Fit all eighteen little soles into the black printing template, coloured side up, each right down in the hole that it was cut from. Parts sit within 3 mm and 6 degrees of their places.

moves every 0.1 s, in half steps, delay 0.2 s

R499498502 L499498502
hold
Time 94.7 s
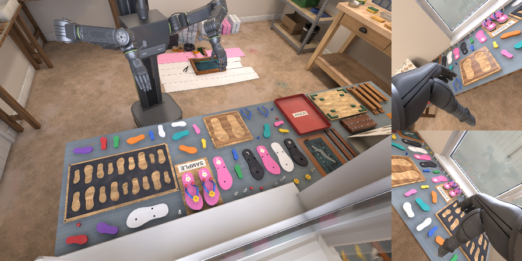C554 R446652431500600500555500417081t513490603i518589604m503590605r489590602l476588586e359614467 L538665492500600500444500583081t513510603i518411604m503410605r489410602l476412586e543624586

Li501500500r500509501l500502501
Lm501500500r500536496l502520506
Li502500500m502500500r502553473l505545497
Lr502543457l506551473
Lr502519463l503531461
Ll502510471
hold
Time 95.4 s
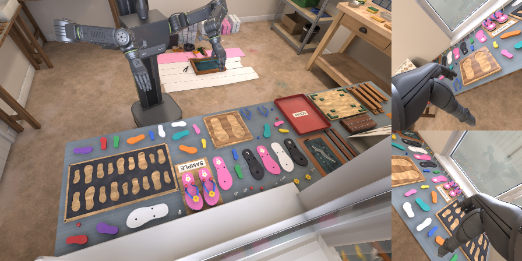C554 R446652431500600500555500417081t513490603i518589604m503590605r489590602l476588586e359614467 L538665492500600500444500583081t513510603i520411604m505410605r491466569l482465573e543624586

Lr500500495l501500495
Lr500499497l500499497
Ri501500500r500491501l500498501 Lr500500498
Rm501500500r500464495l502480506 Lr500500499l500500499
Ri502500500m502500500r502447473l505455497
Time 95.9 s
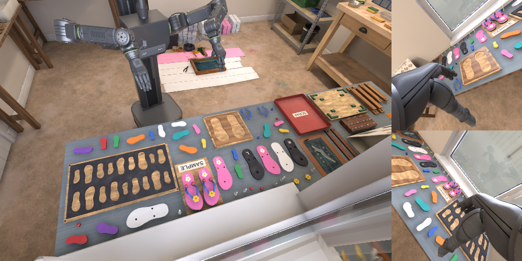C554 R446652431500600500555500417081t513490603i518589604m503590605r489590602l476588586e359614467 L538665492500600500444500583081t513511603i520411604m505410605r491466556l482467551e543624586

Rr502457456l506449473
Rr502481463l503469461
Rl502490471
Rl500500487
Rr500500496l501500495
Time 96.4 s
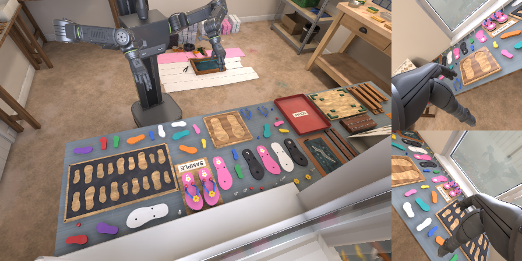C554 R446652431500600500555500417081t513490603i520589604m505590605r491533561l482532558e359614467 L538665492500600500444500583081t513511603i520411604m505410605r492466555l482467550e543624586

R497494501r500500498l501500498 L497494501
R497480501r500500498l500500499e503482499 L497480501e501482498
R497462501l500500499e503464499 L497460501e501464498
R499444504e503448499 L499444502e501448498
R499434504e503442499 L499436504e499442497
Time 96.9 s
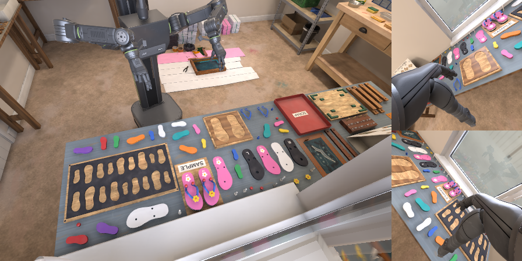C554 R446651431500600500555500417081t513489603i520589604m505590605r491533557l482532551e358614467 L538664492500600500444500583081t513511603i520411604m505410605r492466555l482467550e543624586

R499434502e504440499 L499434502e499440497
R499442502e503442499 L499442502e499442497
R499460502e501452498 L499460502e501452498
hold
hold
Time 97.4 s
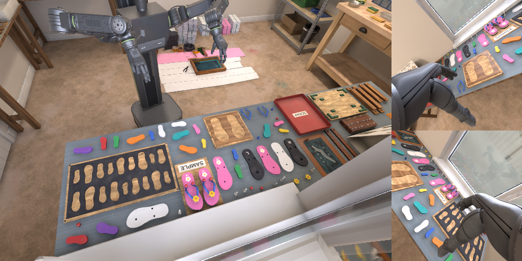C554 R446638431500600500555500417081t513489603i520589604m505590605r491533556l482532550e359600467 L538651492500600500444500583081t513511603i520411604m505410605r492466555l482467550e543610586

hold
hold
L497496501
hold
hold
R501500504501502498500
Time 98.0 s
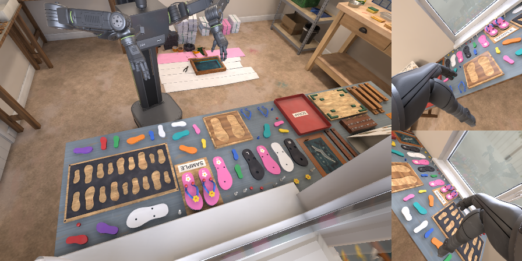C554 R446636431500600500555500417081t513489603i520589604m505590605r491533556l482532550e358599467 L538649492500600500444500583081t513511603i520411604m505410605r492466555l482467550e543609586

R507502509507504492500
R519506518516508485500
R532512529527514473500e506502496
R545514540539522463500e506504494
R556514550552530455500e508504494
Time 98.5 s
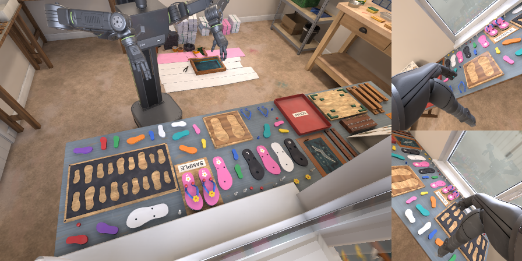C554 R448637433505600505553502415081t513489603i520589604m505590605r491533556l482532550e359599467 L538649492500600500444500583081t513511603i520411604m505410605r492466555l482467550e543609586

R566512558568538448500e510508491
R573506562582548442500e510510489
R579496564597558437500e511514487
R580486561614568437500e512516485
R579476552629576436500e512518485
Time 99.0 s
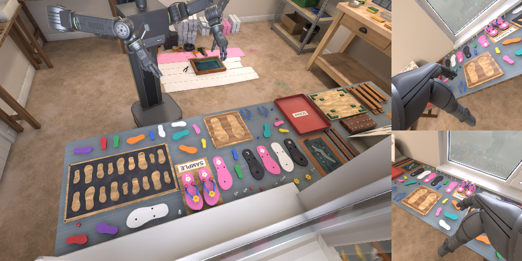C554 R464639446548577542532530410081t513489603i520589604m505590605r491533556l482532550e361601465 L538649492500600500444500583081t513511603i520411604m505410605r492466555l482467550e543609586

R575470535645584439500e512520483
R569466516661590443500e514522484
R558470493676596448500
R545478469687598452500
R530494447696600456500
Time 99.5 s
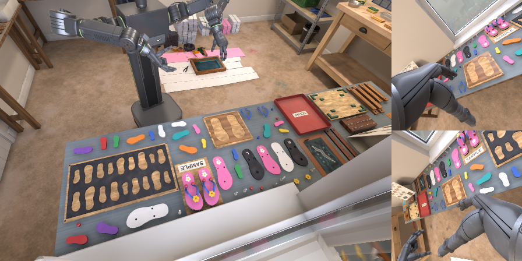C554 R481631452594497535517592464081t513489603i520589604m505590605r491533556l482532550e363604462 L538649492500600500444500583081t513511603i520411604m505410605r492466555l482467550e543609586

R517518430703600456500
R501542420705602456500
R485568418703602456500e515528482
R469590421699604454500e514524486
R454608428692608450500e515524486
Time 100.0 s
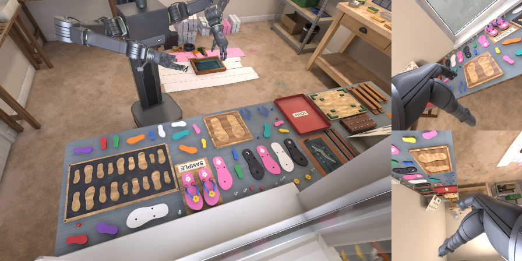C554 R485633437582480447552563557081t513489603i520589604m505590605r491533556l482532550e365608460 L538649492500600500444500583081t513511603i520411604m505410605r492466555l482467550e543609586

R439624438682614448500e513526488
R425636450669622450500e511526487
R411644464653626453500e510524489
R401644479636630457500e508522490
R396636495617630463500e512522491
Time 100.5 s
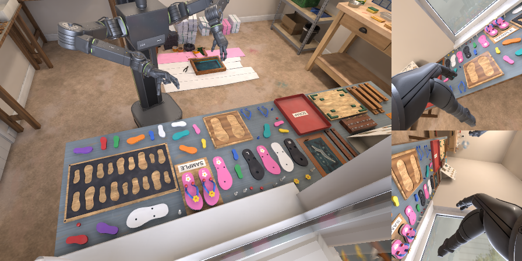C554 R473659422528560426594469511081t513489603i520589604m505590605r491533556l482532550e367614457 L538649492500600500444500583081t513511603i520411604m505410605r492466555l482467550e543609586

R395622507597626471500e509520493
R398608519578618479500e509518493
R406592526562606488500e511516493
R415574529547592493500e508514494
R429558528535576498500e506508496
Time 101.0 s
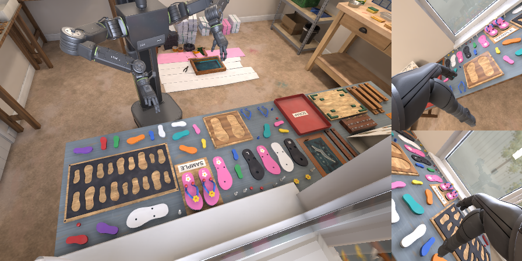C554 R449689424503598481543482412081t513489603i520589604m505590605r491533556l482532550e368619455 L538649492500600500444500583081t513511603i520411604m505410605r492466555l482467550e543609586

R443542524525560501500
R457528519516544502500
R474516512508526501500
hold
hold
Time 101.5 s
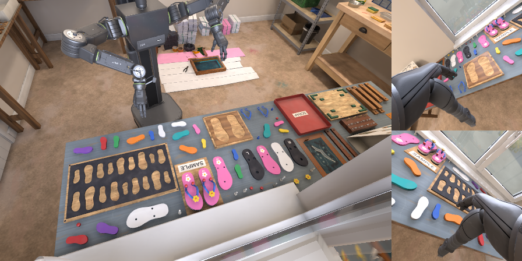C554 R438698429500600499502499400081t513489603i520589604m505590605r491533556l482532550e368621454 L538649492500600500444500583081t513511603i520411604m505410605r492466555l482467550e543609586

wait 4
R499496502
hold
hold
hold
R497508501t500502501i500496501m500498500 L508514507500502500500t500498500i500504501m500502500
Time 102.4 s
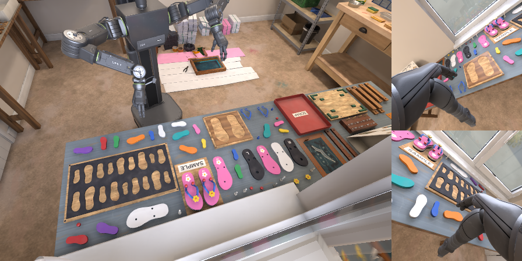C554 R437698430500600500501500400081t513489603i520589604m505590605r491533556l482532550e368621454 L538649492500600500444500583081t513511603i520411604m505410605r492466555l482467550e543609586

R497520501t500507501i500490501m500493500 L521534512500506500500t500493501i500510501m500507500
R499540502502500501500t500511501i500486501m500488500 L542568524500514500500t500488501i500514501m500512500
R501554503t500512501i500488500m500488500e520524490 L561598532500520500500t500485501i500512500m500512500
R501554503t500512500i500489500m500488500e522522491 L573616539500522500500t500487500i500511500m500512500
R499542504t500511500i500491500m500488500 L578624543500524500500t500488500i500511500m500512500
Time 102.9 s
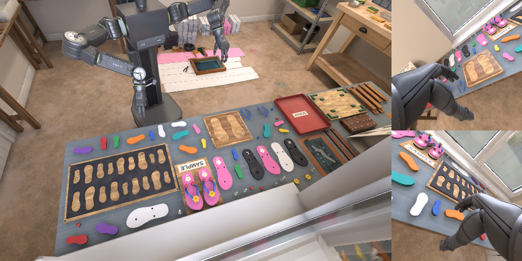C554 R437704430500600500501500400064t513500605i520575606m505578605r491533556l482532550e370624453 L544658494500600500450500586063t513499605i520425606m505422605r492466555l482467550e546615590

R499524504t500509500i500496500m500495500 L578626543498524499500t500487500i500511500m500512500
R497510501t500504500i500497500m500495500 L578626543498524499500t500489500i500505500m500512500
Rt500500499m500499500 L577626540498524499500t500497500i500505500m500505500
Rt500502500i500497500m500497500r500501498l500501499 L579626541500524500500t500497500m500504500
Rt500501500i500499500r500501500l500501500 L579626541501524498500t500498499i500504499m500502499r500500499l500500499
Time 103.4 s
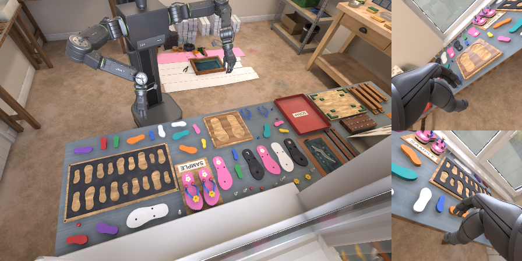C554 R438709430500600501501501400043t513511605i520566606m505568605r491533556l482532550e372626453 L560684502499600500466500594031t513482605i520438606m505439605r492466555l482467550e548629599

Rt500504500i500498500m500498500r500500499 L575620540499522497500t500499500i500501500m500502500r500499500l501500500
Rt500501500i500501500r500500501l500500501 L562598535499518497500t500498500i500502500r500499500
L546572527499514497500t500498500m500501500r500500499l500500499
L526540516t500499500i500499500m501500500r500501500l499500500
Lt500501500i500499500m500499500
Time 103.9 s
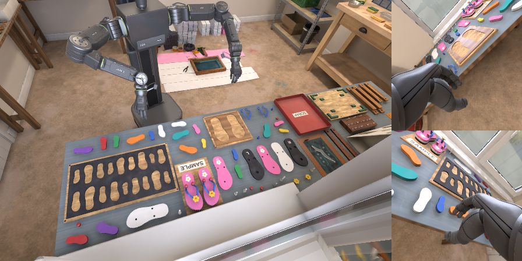C554 R438709430500600501501501400039t513513604i520565606m505565605r492534556l482533550e372626453 L575707510499600500480500598026t513480604i520442605m505441605r492466555l482467550e548637599

Lt500501500m500499500r500500501l500500501
hold
hold
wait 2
L496496501
hold
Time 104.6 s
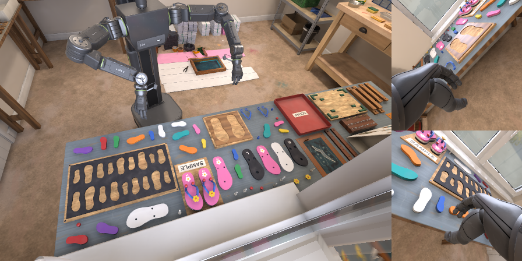C554 R438709430500600501501501400040t513513604i520566606m505565605r492534556l482533550e372626453 L576710511500600500481500598027t513481604i520441605m505440605r492466556l482467550e549638598

hold
hold
L497498501
B504503498
B510509495
B517515491
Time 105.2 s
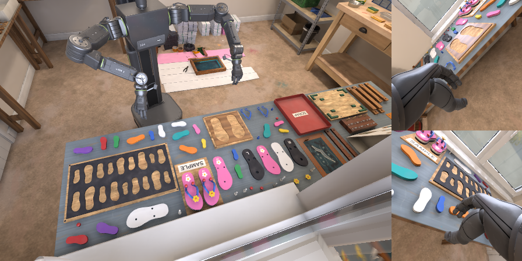C554 R438709430500600500501500400040t513513604i520566606m505565605r492534556l482533550e372626452 L576709510500600500482500598027t513481604i520441605m505440605r492466556l482467550e549638598

B524521488
B531527484
B537532481
B542536478
B546540477
